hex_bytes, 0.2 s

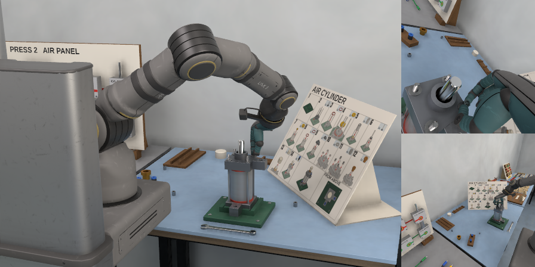R 125 466 1423, -17 99 -1, -7 0 100, 0, tips 16 30 91, 15 48 92, 5 36 56. Base. Camera 1414, -1 27 96, 100 2 0

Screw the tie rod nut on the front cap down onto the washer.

7FF7FC7F875C7FDBB0FFF8008008008008008008008017EC800800800
